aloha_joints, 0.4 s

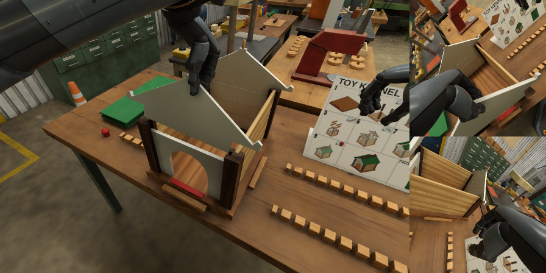R joints 66 123 -53 123 122 -55 -4, 482 -376 312, 0 0 -100, 90 43 0, 23, tips 16 27 124, 25 67 125, 6 66 124, -14 66 121. L joints 92 51 -52 106 95 -96 44, 511 15 359, -26 17 -95, -80 52 31, 3, tips 17 -35 123, 24 -55 125, 6 -55 124, -13 -54 120. Torso joints 629. Base. Head 0 43. Camera 133 0 569, 73 0 -68, 0 -100 0
[1.607, 0.884, -0.914, 1.848, 1.652, -1.681, 0.759, 0.03, 0.017, -0.035, 0.123, 0.024, -0.055, 0.125, 0.006, -0.055, 0.124, -0.013, -0.054, 0.120, 1.160, 2.144, -0.933, 2.148, 2.122, -0.958, -0.075, 0.24, 0.016, 0.027, 0.124, 0.025, 0.067, 0.125, 0.006, 0.066, 0.124, -0.014, 0.066, 0.121, 0.629, 0.000, 0.000, 0.000, 0.001, 0.749]

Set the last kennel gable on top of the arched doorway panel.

[1.606, 0.874, -0.930, 1.850, 1.635, -1.681, 0.784, 0.00, 0.024, -0.076, 0.100, 0.022, -0.029, 0.111, 0.006, -0.044, 0.119, -0.013, -0.048, 0.117, 1.161, 2.145, -0.934, 2.148, 2.123, -0.957, -0.075, 0.24, 0.016, 0.027, 0.124, 0.026, 0.067, 0.124, 0.006, 0.066, 0.124, -0.014, 0.066, 0.121, 0.629, 0.000, 0.000, 0.000, 0.001, 0.750]
